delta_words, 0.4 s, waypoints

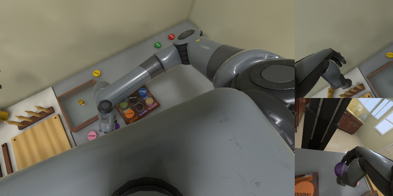R -168 642 91, -1 100 -2, -10 -2 -99, 44, tips 16 15 123, 26 76 125, 6 76 125, -13 41 58. L -533 379 222, 1 100 1, 56 1 -83, 53, tips 17 -12 124, 27 -81 125, 6 -81 125, -13 -41 66. Base. Head -23 69. Camera 748, 0 93 36, 100 0 0

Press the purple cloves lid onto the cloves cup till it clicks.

R right 65 up 20 away 62 ccw 3 close 15t501514498i499493499m500494499r500501499 L right 1 tipaway 0 close 1t500500500i500500500m500501500r500500500 B500500500
